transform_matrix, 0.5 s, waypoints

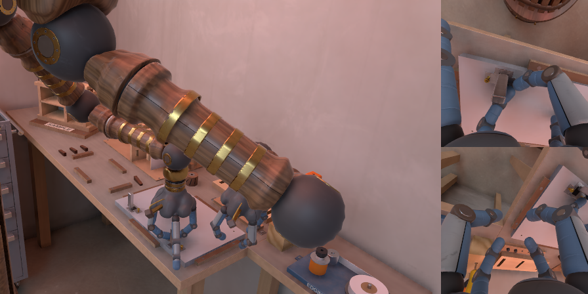R 553 -222 109, 11 22 -97, 28 93 24, 65, tips 0 -43 179, 43 0 179, 0 42 179, -43 0 179. L 444 -58 29, 0 0 -100, -87 49 0, 2, tips 0 10 162, 133 0 168, 0 -12 162, -133 0 167. Base. Camera -194 -890 822, 63 66 -41, 75 -66 10
right matrix: -0.953 0.283 0.112 0.553 0.301 0.928 0.217 -0.222 -0.042 0.241 -0.970 0.109; gripper: 0.065; thumb: 0.000 -0.043 0.179; index: 0.043 0.000 0.179; middle: 0.000 0.042 0.179; ring: -0.043 0.000 0.179
left matrix: -0.490 -0.872 -0.002 0.444 -0.872 0.490 0.002 -0.058 -0.001 0.003 -1.000 0.029; gripper: 0.002; thumb: 0.000 0.010 0.162; index: 0.133 0.000 0.168; middle: 0.000 -0.012 0.162; ring: -0.133 0.000 0.167
base: 0.000 0.000 0.000

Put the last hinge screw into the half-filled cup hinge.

right gripper: 0.066; index: 0.043 0.000 0.178; middle: 0.000 0.043 0.179
left matrix: -0.490 -0.872 -0.003 0.444 -0.872 0.490 0.002 -0.058 0.000 0.004 -1.000 0.028; gripper: 0.018; thumb: 0.000 0.019 0.162; index: 0.142 0.000 0.161; middle: 0.000 -0.019 0.162; ring: -0.142 0.000 0.161
